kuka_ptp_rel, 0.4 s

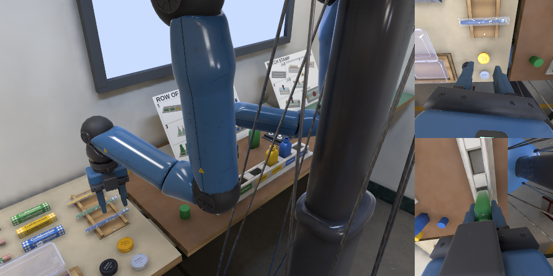R joints -45 -15 116 0 -101 136, 262 -30 116, 0 0 -100, -100 1 0, 34. L joints 20 -13 120 0 -107 147, 334 308 149, 0 0 -100, -22 -97 0, 45. Torso joints 831. Base. Camera -326 531 710, 66 -57 -49, -66 -75 -2

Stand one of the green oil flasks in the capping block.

R: PTP_REL {A1 0.56, A2 0.04, A3 -2.15, A4 0.40, A5 1.75, A6 0.04}
R: GRIP(24.1)
L: PTP_REL {A1 0.03, A2 0.05, A3 -0.07, A4 0.01, A5 0.00, A6 -0.03}
